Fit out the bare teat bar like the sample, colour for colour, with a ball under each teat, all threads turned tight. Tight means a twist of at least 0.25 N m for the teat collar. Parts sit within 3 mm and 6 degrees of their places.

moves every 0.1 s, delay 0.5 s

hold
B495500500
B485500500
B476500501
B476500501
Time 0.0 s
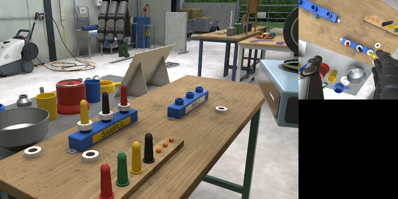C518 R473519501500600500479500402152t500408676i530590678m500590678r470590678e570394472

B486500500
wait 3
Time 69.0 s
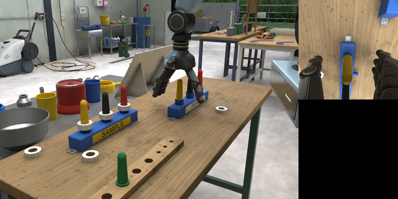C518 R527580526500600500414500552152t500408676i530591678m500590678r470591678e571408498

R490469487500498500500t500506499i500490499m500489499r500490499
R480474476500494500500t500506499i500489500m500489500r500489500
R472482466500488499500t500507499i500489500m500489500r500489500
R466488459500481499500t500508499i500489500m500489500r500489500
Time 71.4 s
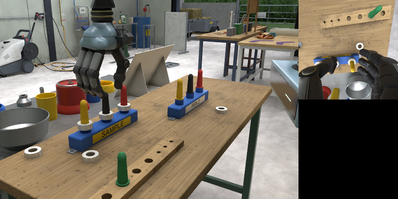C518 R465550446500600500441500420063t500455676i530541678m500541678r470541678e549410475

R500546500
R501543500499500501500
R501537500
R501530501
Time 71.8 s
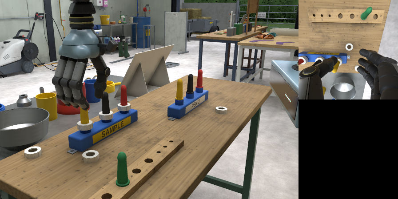C518 R457557436501600501447501415063t500455676i530541678m500541678r470541678e538417473

R500523499
R500515500
R500509500
hold
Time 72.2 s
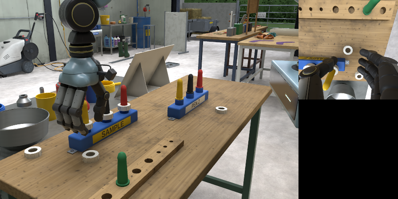C518 R457575436501600500447500415063t500456676i530542678m500542678r470542678e529425473

hold
hold
hold
hold
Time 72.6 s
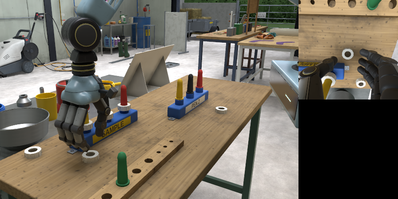C518 R457584436500600500447500415063t500456676i530542678m500542678r470542678e525429473

R501507501
R502515501
R502520501
R501519500
R501516500e491510501
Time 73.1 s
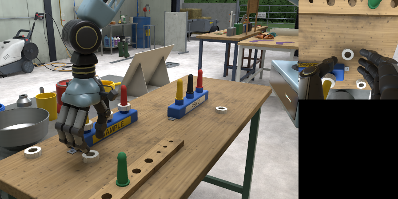C518 R457584436500600500447500415063t500456676i530542678m500542678r470542678e525429472

R500513500e493509501
R500510500e495506500
R500507500e497504499
Re499501499
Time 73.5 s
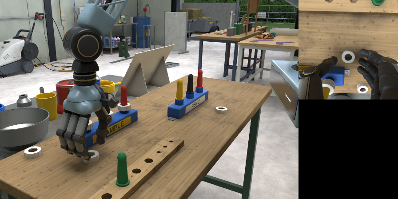C518 R457591436500600500447500415063t500456676i530542678m500542678r470542678e522433472

hold
hold
hold
Rt500504500i500496500m500496500r500496500
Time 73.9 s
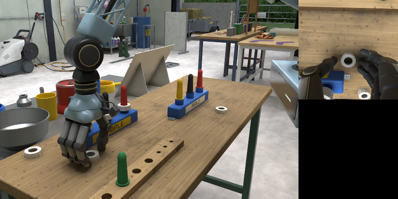C518 R457595436500600500447500415063t500456676i530542678m500542678r470542678e520435472

Rt500507500i500493500m500493500r500493500
Rt500510500i500490500m500490500r500490500
Rt500511500i500489500m500489500r500489500
Rt500502500i500499500m500498500r500498500
Rt500506498i500497499m500497499r500497499
Rt500510497i500496498m500495498r500496498
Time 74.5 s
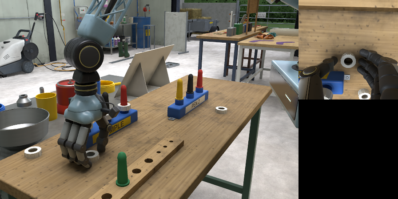C518 R457596436500600500447500415057t500458676i530539678m500539678r470539678e520435472

Rt500512497i500494498m500493498r500494498
R500497500t500509498m500492498r500496499
R500493500t500508498i500497500m500490498r500497500
R502487502i500497500m500488498
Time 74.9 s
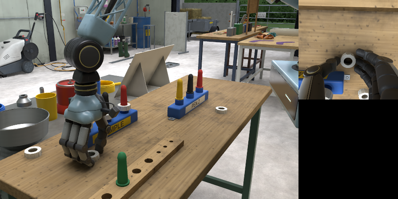C518 R457596436500600500447500415044t500465676i530532678m500532678r470531678e520435472

R505480505r500498500
R510475512500498500500t500508498r500498500
R517473521500494500500
R524475530500488500500
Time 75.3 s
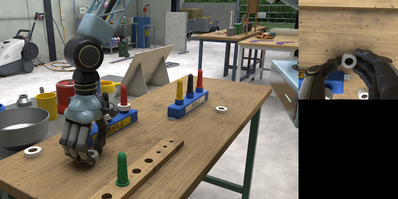C518 R457594436500600500447500415041t500469675i530526676m500534678r470526676e520435472

R531478538500481500500
R534480541500476500500i500499500m500487497
R534482542500473499500e539485537
R533483541500473499500e539488536
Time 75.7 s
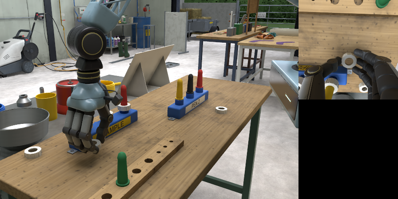C518 R461585441500600500450500413041t500470675i530524676m500534679r470524677e528428475

R532484539500474499500e539489532
R531484537500475500500e539488525
R530484536500476500500e538487518
R529485537500476499500t500507499
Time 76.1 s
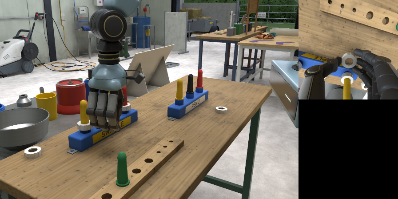C518 R472578455499600500475500403041t500470675i530524676m500534679r470524677e539421484

R528485536500476499500
R528485535500477500500
R528485534500477500500
R528485533501478500500
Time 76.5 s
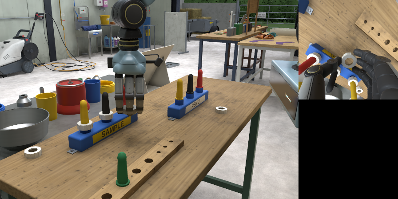C518 R486570473499600500516500401041t500470675i530523676m500534679r470523677e559414499

R527486533501478500500t500507499i500501501
R527486533500478499500t500506499m500488498
R528486533500478499500
R527487534500478500500t500506499m500491498r500501501
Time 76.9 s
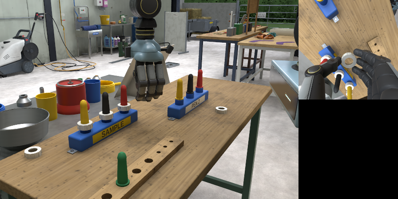C518 R497564488500600500547500412041t500469675i530523676m500533679r470523677e575410507

R527486534500479500500t500505499i500501500
R527486534500479500500
R527488534501482500500t500504499m500492498r500501500e540503509
R527492533501487500500
